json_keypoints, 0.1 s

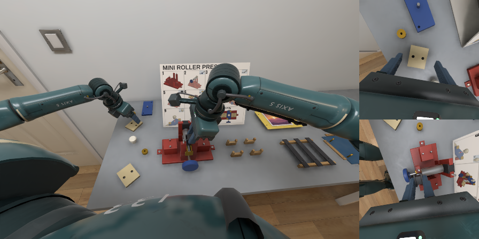R 369 76 166, 4 26 -97, 91 40 14, 19. L 467 403 62, 34 -6 -94, -20 -98 -1, 84. Base. Camera 107 27 497, 68 23 -70, 32 -95 0
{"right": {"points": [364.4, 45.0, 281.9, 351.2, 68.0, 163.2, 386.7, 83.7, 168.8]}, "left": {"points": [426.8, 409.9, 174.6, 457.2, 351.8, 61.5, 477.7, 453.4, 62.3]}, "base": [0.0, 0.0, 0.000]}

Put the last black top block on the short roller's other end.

{"right": {"points": [364.5, 44.7, 281.7, 359.9, 71.5, 164.4, 378.2, 79.6, 167.3]}, "left": {"points": [427.2, 411.1, 171.0, 457.7, 353.4, 57.8, 477.4, 455.2, 58.6]}}
